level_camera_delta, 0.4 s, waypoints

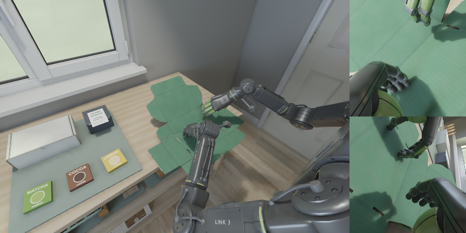R 216 581 667, -25 87 43, -86 0 -50, 75, tips 14 3 125, 21 92 126, 4 94 125, -12 95 122, -28 95 107. L 113 628 509, 2 100 4, 36 3 -93, 57, tips 15 -11 124, 21 -83 125, 4 -83 124, -12 -86 122, -27 -88 109. Base. Camera 1425, 1 68 73, 100 -2 0

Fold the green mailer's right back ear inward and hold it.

R495503501500500500478t500511500i500489500m500487500r500488500l500486502 L500515496499500500503t500501501i500498500m500498501r500500500l500500500 B500500500
